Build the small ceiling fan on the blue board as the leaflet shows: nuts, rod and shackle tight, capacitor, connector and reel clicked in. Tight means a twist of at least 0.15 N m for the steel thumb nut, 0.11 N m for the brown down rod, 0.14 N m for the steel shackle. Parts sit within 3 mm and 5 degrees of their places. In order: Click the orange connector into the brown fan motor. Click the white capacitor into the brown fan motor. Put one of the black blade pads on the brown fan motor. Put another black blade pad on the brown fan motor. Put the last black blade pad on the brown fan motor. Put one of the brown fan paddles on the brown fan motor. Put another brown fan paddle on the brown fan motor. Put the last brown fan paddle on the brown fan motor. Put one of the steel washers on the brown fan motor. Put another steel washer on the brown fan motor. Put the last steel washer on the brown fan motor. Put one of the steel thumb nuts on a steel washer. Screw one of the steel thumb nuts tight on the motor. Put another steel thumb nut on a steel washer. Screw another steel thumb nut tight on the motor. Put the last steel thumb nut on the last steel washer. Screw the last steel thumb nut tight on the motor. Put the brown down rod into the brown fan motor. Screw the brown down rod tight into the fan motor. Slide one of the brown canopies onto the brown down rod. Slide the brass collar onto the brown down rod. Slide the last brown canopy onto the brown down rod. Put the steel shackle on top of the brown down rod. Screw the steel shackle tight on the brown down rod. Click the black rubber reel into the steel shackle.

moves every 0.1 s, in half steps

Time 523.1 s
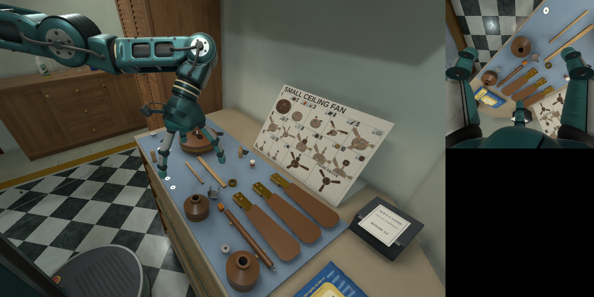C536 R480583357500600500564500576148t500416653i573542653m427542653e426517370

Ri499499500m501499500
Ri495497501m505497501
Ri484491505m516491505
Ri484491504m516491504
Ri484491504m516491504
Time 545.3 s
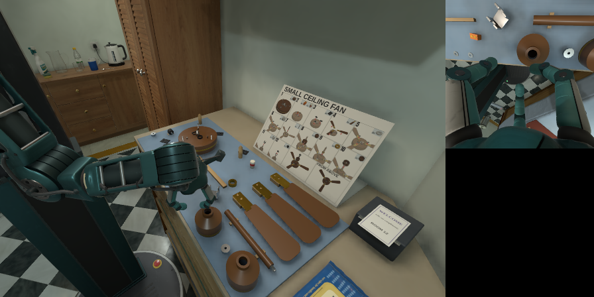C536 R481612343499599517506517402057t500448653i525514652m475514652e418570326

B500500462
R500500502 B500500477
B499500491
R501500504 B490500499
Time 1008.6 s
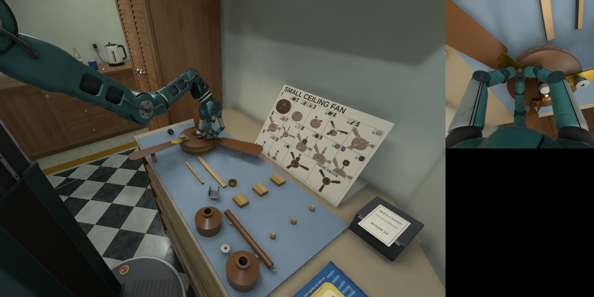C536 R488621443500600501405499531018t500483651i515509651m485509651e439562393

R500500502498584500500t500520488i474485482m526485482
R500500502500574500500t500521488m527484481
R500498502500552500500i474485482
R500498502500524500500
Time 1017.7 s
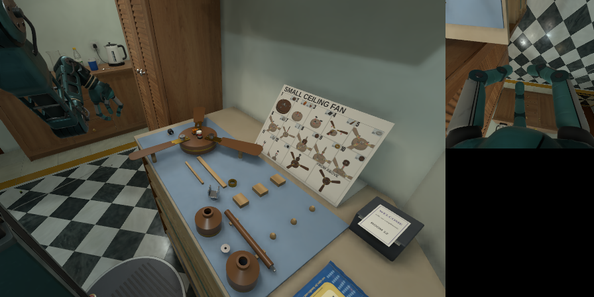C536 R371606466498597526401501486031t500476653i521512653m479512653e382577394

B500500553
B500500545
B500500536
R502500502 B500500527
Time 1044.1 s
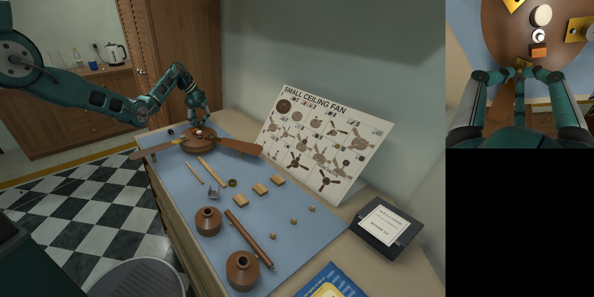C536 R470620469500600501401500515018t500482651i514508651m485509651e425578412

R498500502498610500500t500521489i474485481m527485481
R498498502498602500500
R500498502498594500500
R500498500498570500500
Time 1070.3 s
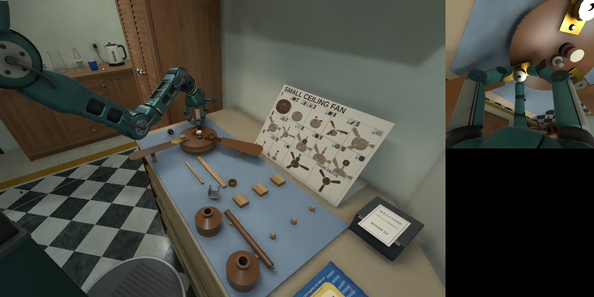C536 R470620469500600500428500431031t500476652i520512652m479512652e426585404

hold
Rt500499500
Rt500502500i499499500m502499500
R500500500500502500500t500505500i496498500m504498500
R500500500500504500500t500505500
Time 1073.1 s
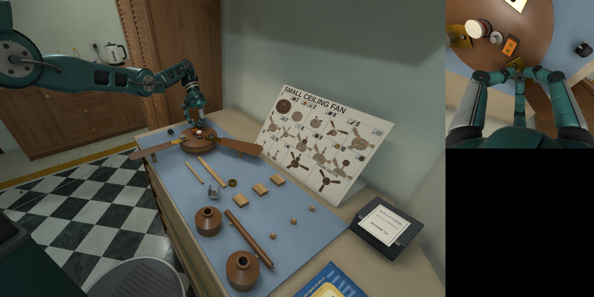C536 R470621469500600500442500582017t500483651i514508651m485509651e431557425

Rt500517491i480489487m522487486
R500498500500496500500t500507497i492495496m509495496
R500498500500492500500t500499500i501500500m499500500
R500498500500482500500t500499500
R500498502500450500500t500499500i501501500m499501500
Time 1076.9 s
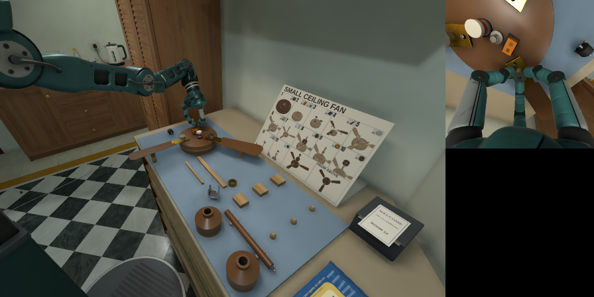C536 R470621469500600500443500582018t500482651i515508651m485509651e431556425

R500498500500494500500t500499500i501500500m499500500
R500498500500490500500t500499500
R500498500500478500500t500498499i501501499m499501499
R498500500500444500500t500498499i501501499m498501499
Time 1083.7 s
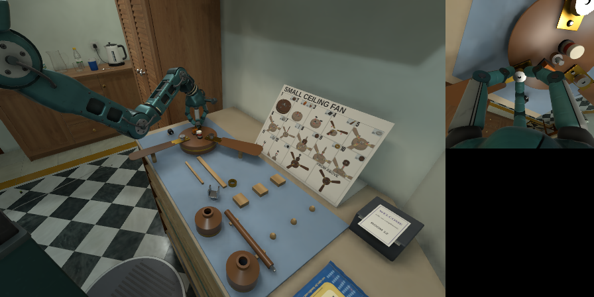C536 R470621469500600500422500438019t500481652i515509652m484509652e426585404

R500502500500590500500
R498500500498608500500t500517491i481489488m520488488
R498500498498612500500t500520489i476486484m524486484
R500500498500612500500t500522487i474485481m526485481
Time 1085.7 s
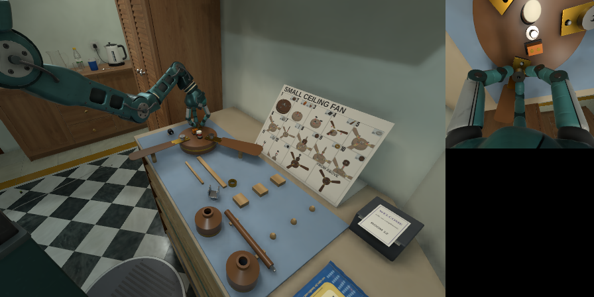C536 R470620469499600499400499508026t500478651i518510651m482511651e425576414

R502500500502388500500
R502500498502386500500t500499501i502501501m499501501
R502500498502392498500t500498501i503502501m498501501
R502500500502430498500
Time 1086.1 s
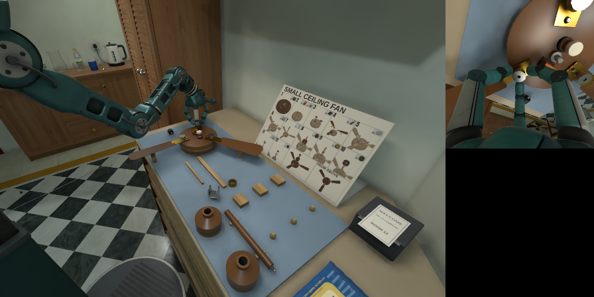C536 R470620469500600500420500440028t500477652i519511652m481511652e425585405

R500500500500472500500m498501500
Ri501501500
hold
Rt500501500i498499500m501499500
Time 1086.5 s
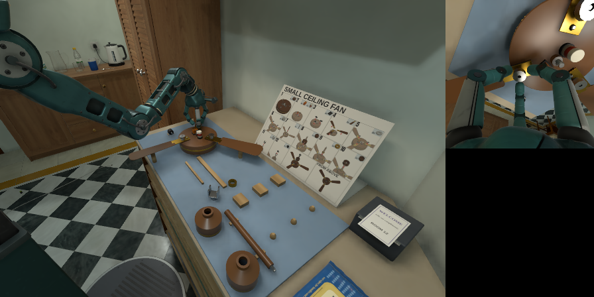C536 R470620469500600500428500431032t500476652i521512652m479512652e426585404

R502500498500504500500t500504500i496498500m503498500
hold
R500500500500504500500t500504500i496498500m504498500
R498500500500506500500t500504500i496498500m504498500
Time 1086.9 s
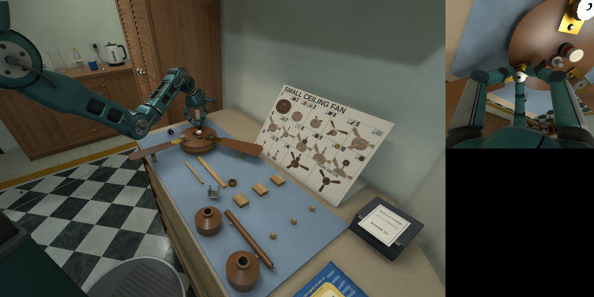C536 R470620469500600500426500433023t500480652i517510652m482510652e426585404

R498502500500508500500t500499500
R500502500500516500500t500503499i496497498m504498498
R500502500500550500500t500513494i485491491m515491491
R500502500500588500500t500522489i476486483m524486484
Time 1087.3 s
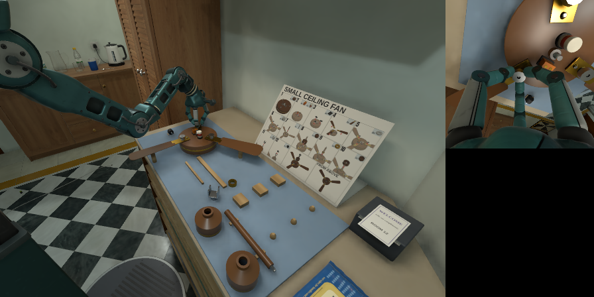C536 R470621469500600500411500455018t500481652i514508651m485509651e425584405

R500502500500606500500t500523487i474485481m526484481
R500500500500610500500t500523487
R500500500498612500500
R502500500498610500500m525485482
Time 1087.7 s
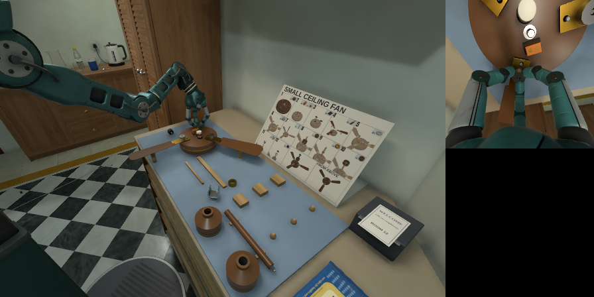C536 R470621469500600500406500534017t500482652i513508651m485508651e425575415

R502500500500600500500m525485482
R502500500500592500500
R502498498500574500500
R502498498498540500500
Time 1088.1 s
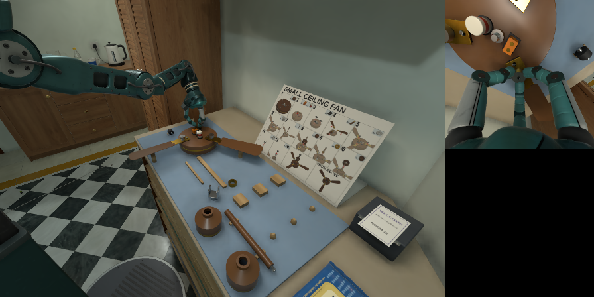C536 R470621470501600500441500581017t500482651i513508651m485509651e430559424

hold
hold
Ri476485482m525484482
Rt500514493i485490491m516490491
R502498498502498502500t500502499i497498499m503498499
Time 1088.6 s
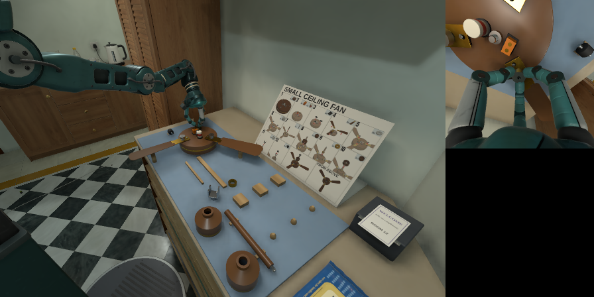C536 R470621470500600499443501582017t500482652i513508651m485509651e431555425

R501498496502494500500t500499500i501500500m499500500
R501498496500488500500t500499500i501501500
R500500500500472500500t500498500i501501499m499500499
R500500502502436502500t500497500i501501499m500500499
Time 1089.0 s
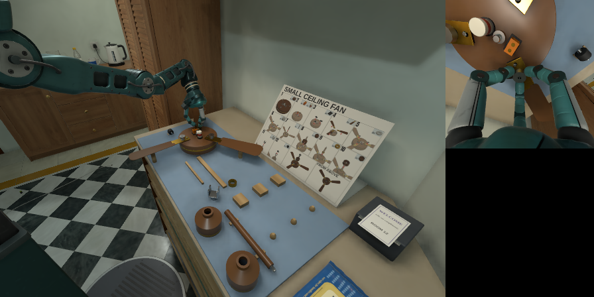C536 R470621469500600499435501576023t500480652i516509652m482510652e430560423

R500500500502404502500i501501499m499501499
R498500498500390500500m499501500
R498500500500388500500i502501500
R500500500502388500500t500499500m499501500
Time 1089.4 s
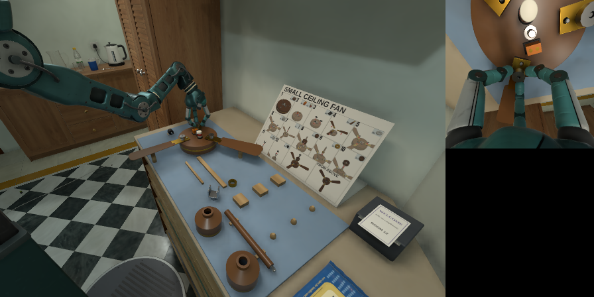C536 R470620469499600499401499511026t500478652i517510651m481511651e425577413

R502500500502388500500i503502501m498501501
R500500500502388500500t500498500
R502500500502400498500t500499501i502501501m498501501
R502500498502444498500t500499501i502501501
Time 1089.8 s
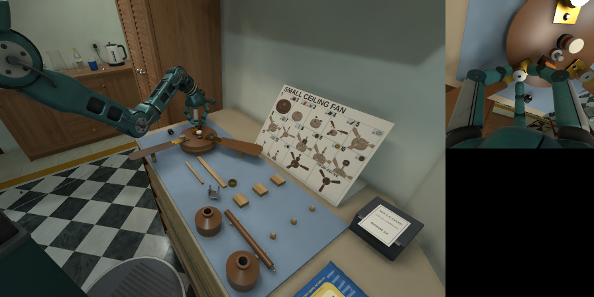C536 R470620469500600500423500437031t500476652i520512652m480512652e425585404

R500500500500482500500
R500502500
hold
R502500498t500504500i497498500m503498500
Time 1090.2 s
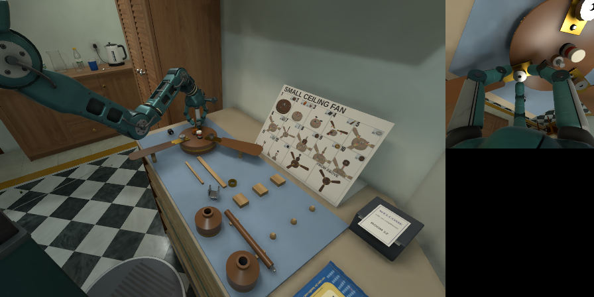C536 R470621470500600500428500431032t500475653i521512652m479512652e426585404

R502500498500504500500t500506500i496498500
R500500498i496498500m504498500
R498500500500504500500t500505500i496498500m504498500
R498500500500506500500t500501499i496498500m504498500
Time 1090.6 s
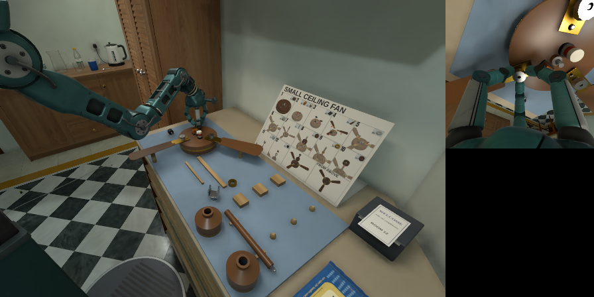C536 R470620469500600500426500432023t500481653i517510652m483510652e426585404

R498502500500510500500t500505498i496498498m504498498
R500502500500524500500t500512494i487493493m512493493
R500502500500562502500t500519491i480489488m519489488
R500502500500596502500t500520490i479488487m521488487
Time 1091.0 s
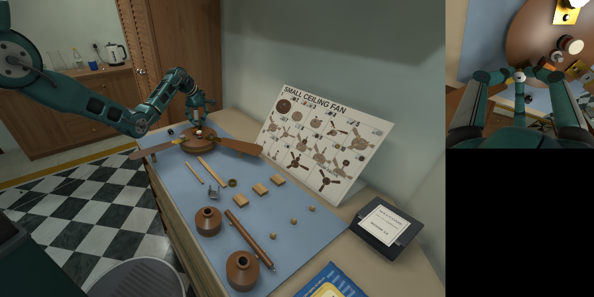C536 R470621469499600500413500451018t500482652i514508651m485509651e425584406

R500500500498608500500t500520489i479488486m521487486
R500500500498610498500
R500500500498610498500t500519490i480488487
R500500500500608500500t500520489i479488486m521487486
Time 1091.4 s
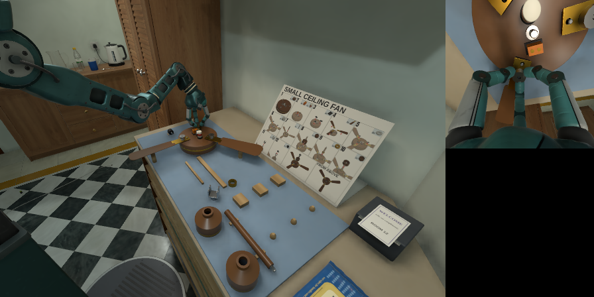C536 R470621469500600500404500529017t500482652i514508651m485508651e426574416

R500500500500598500500
R500500500500588500500t500521489i479487486m522487486
R500500498500564500500
R500500498500530500500i478487485m522486485
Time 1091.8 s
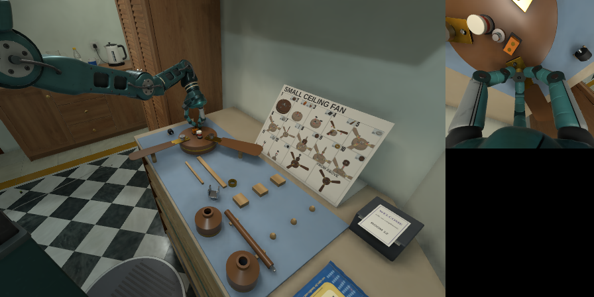C536 R470621470500600500440500580017t500482652i514508651m485508651e431558424

hold
Ri479487485m522486485
Rt500519490i480488487m521487487
Rt500510496i490494495m510493495
Rt500499500i500500501m501500500
Ri501500500m499500500
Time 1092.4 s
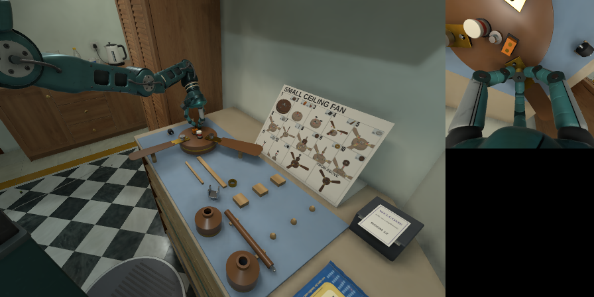C536 R470621470500600500443500582019t500481652i515509652m484509652e431556425

Rt500499499i501501499m499501499
Rt500498499i501501499m499501499
Rt500497500i502501500m498501500
Rt500495500i505503500m496502500
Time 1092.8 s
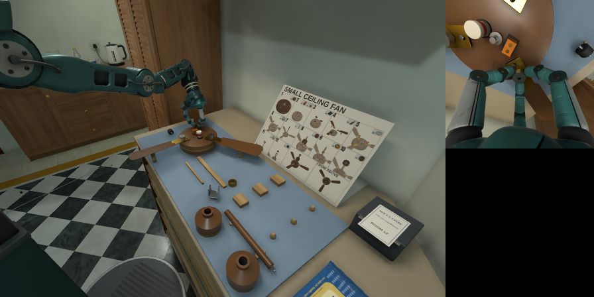C536 R470621469500600500443500582024t500479652i516509651m482510651e431557425

R500500500500500500500t500496501i505503501m495503501
Rm497502501
hold
hold
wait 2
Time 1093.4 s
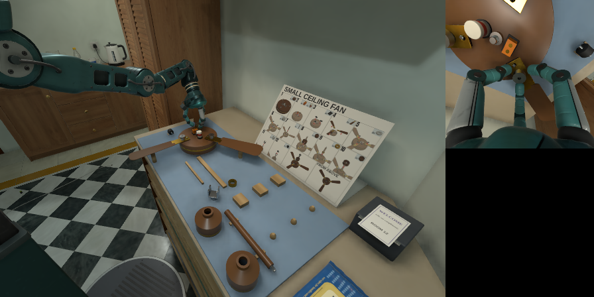C536 R470621469500600500443500582034t500475653i521512652m478513652e431557425

R500498502
R502498502
hold
hold
hold
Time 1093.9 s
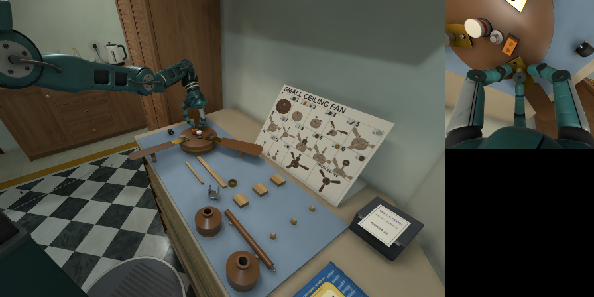C536 R470621469500600500443500582034t500475653i521512652m478513652e431556425

R500494498500498500500t500494500i506503500m495503500
R498484500500494500500t500488500i511506500m490506500
R499472506500484502500t500484500i514508500m486508500
R496460517500472502500t500483500i516509500m485509500
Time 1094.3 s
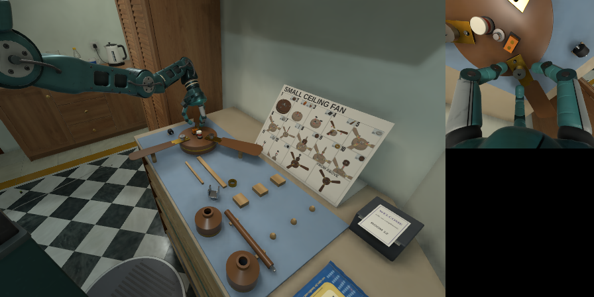C536 R470617470500600500438500579055t500463653i531518652m469518653e431558424

R493450535501456504500t500483500i516509500m484509500
R489444554503442504500t500484500i515509500m485509500
R485438569502430502500
R482438575502424500500
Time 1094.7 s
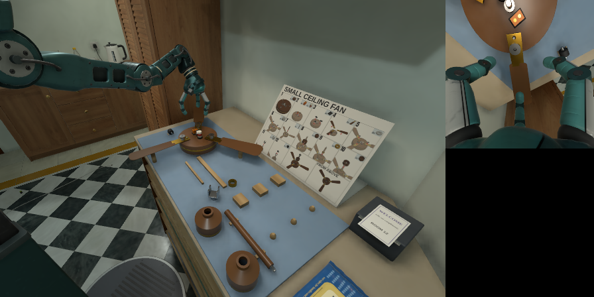C536 R468606480497600500412497548095t500444653i548528653m452528653e428552428

R484440573502426498500
R487446562501436496500
R490460546501454496500
R496474529502472498500
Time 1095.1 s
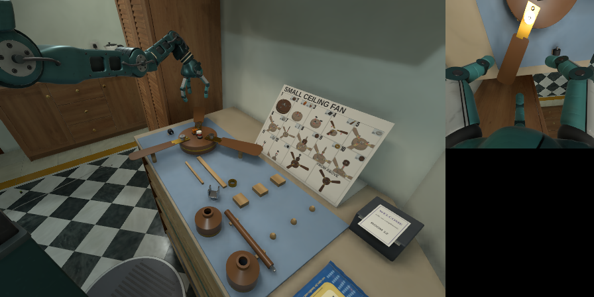C536 R465595493499600500400499503099t500442653i550529652m450529653e426542432

R498488514502486498500
hold
R500500500500500500500
hold
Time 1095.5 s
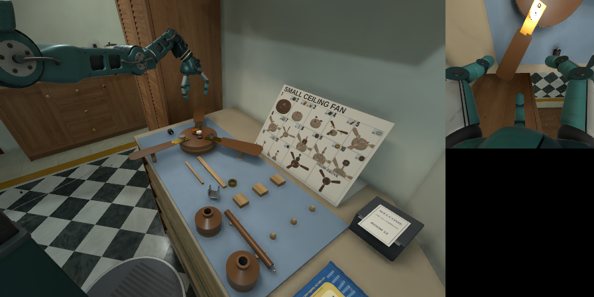C536 R465593495500600500400500497099t500442653i550529652m450529653e425541433

hold
R500502500e500506500
R500508500e500514500
R500522500e500524500
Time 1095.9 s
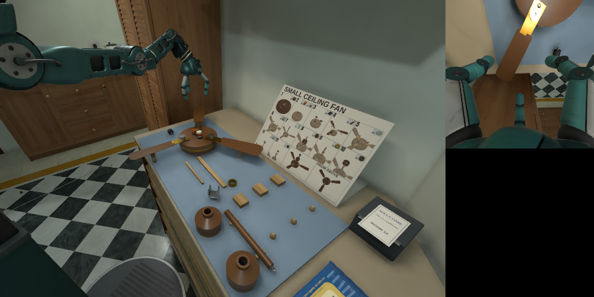C536 R465594495500600500400500497099t500442653i550529652m450529653e425542433

R500536500e500534500
R500550500e500544500
R500556500e500548500
R500552500e500546500
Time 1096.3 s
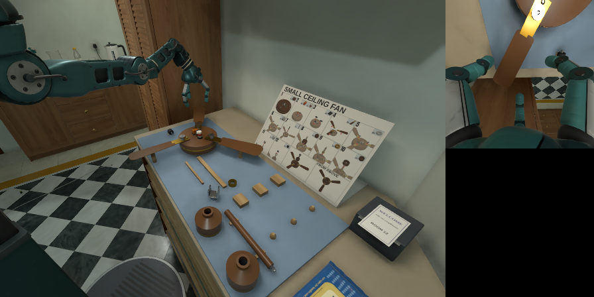C536 R465604495500600500400500497099t500442653i550529652m450529653e425551433

R500542500e500544500
R500542500e500544500
R500544500e500544500
R500542500e500544500
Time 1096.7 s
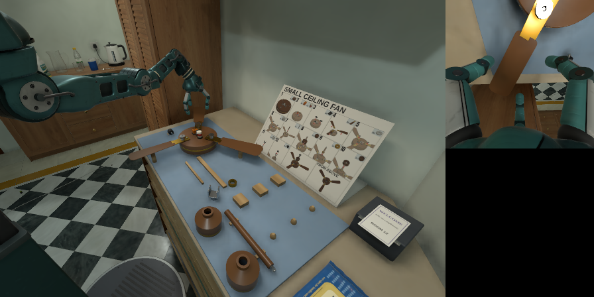C536 R465614495500600500400500497099t500442653i550529652m450529653e425560433

R500536500e500542500
R500526500e500538500
R500512500
hold
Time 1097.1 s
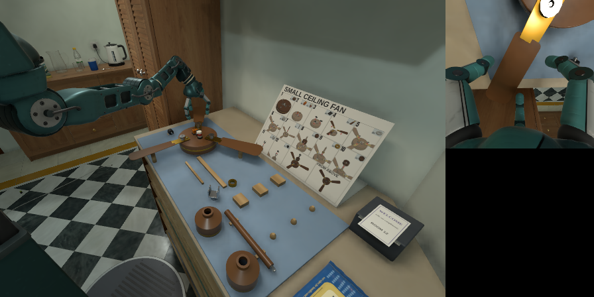C536 R465619495500600500400500497099t500442653i550529652m450529653e425568433

hold
hold
hold
hold
R502502500
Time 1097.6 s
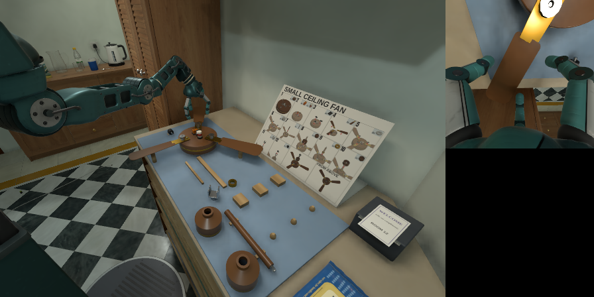C536 R465619495500600500400500497099t500442653i550529652m450529653e425567433

hold
hold
hold
R500512500
R498524500
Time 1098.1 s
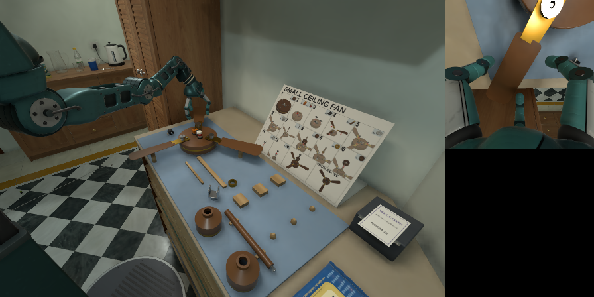C536 R465620495500600500400500497099t500442653i550529652m450529653e425567433

R498530500
R498526500
R496516499
R492506499
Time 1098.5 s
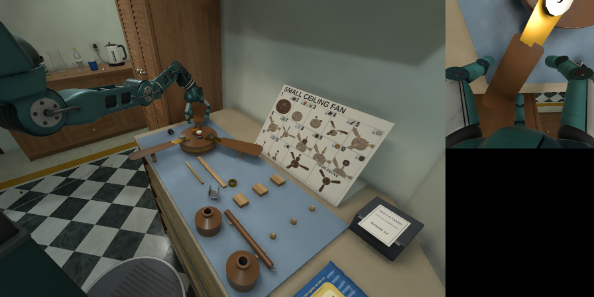C536 R465625495500600500400500497099t500442653i550529652m450529653e425569433

R492502501
R494500501
R498500500
hold
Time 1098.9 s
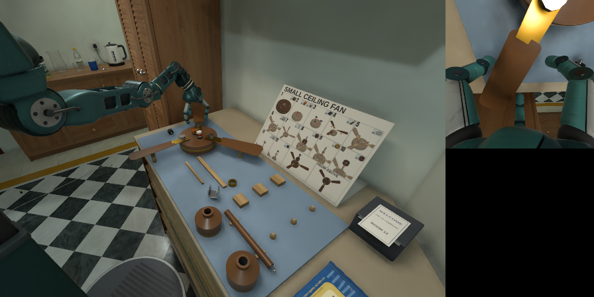C536 R463625495500600500400500497099t500442653i550529652m450529653e424570433

R504500499
R506500499
R506500499
hold
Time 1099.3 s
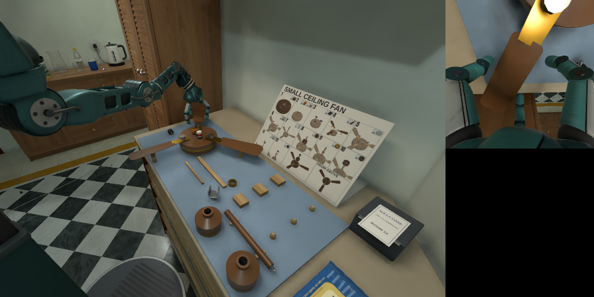C536 R464626495500600500400500497099t500442653i550529652m450529653e425570433

hold
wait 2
R500494500
R500486500
R500478500
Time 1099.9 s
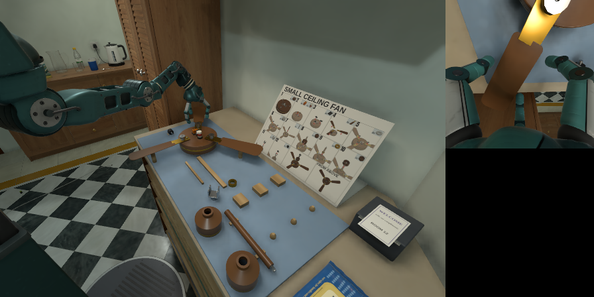C536 R464625495500600500400500497099t500442653i550529652m450529653e425569433

R500474500
R500476500
R500484500
R500492500
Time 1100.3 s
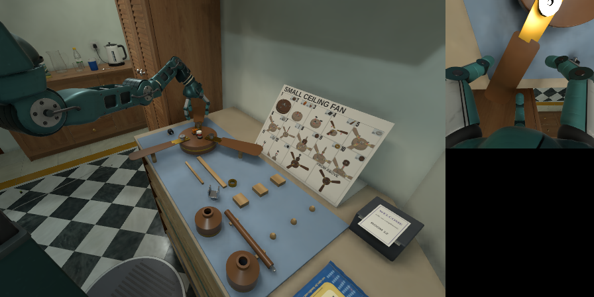C536 R464620495500600500400500497099t500442653i550529652m450529653e425568433

hold
hold
hold
R500496500
R500484500e500490498
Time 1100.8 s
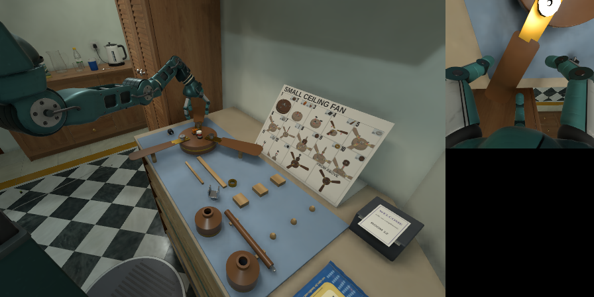C536 R464619495500600500400500497099t500442653i550529652m450529653e425568433

R500470500e498476498
R500456500e498464498
R500456498e500464500
R500464500e498466498
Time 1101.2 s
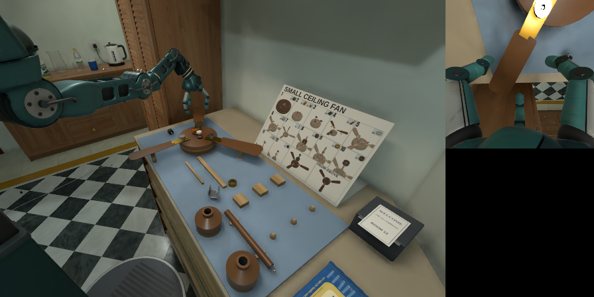C536 R464611495500600500400500497099t500442653i550529652m450529653e425561433

R500470500e500468498
R500466500e500466498
R500464500e500464498
R500464500e500464500
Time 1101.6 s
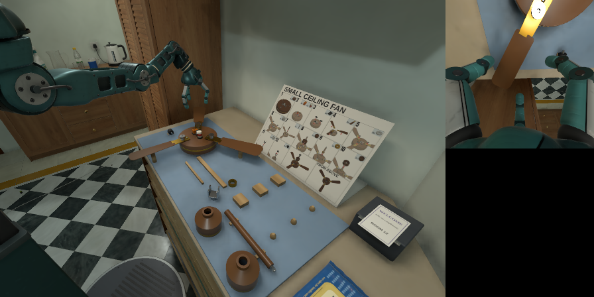C536 R464604495500600500400500497099t500442653i550529652m450529653e425554433

R500468500e500468500
R500472500e500472498
R500472500e500472498
R500470500e500470498
